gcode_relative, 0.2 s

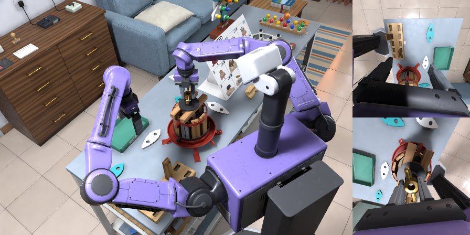R 518 10 289, 0 1 -100, -59 -80 0, 33. L 421 301 382, 0 0 -100, 98 22 0, 94. Base. Camera -360 457 1206, 63 -27 -73, -49 -87 -10

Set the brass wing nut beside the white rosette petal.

T1 G91 G1 X-0.1 Y0.0 Z1.0 A0.0 B0.0 C17.5 S0.0
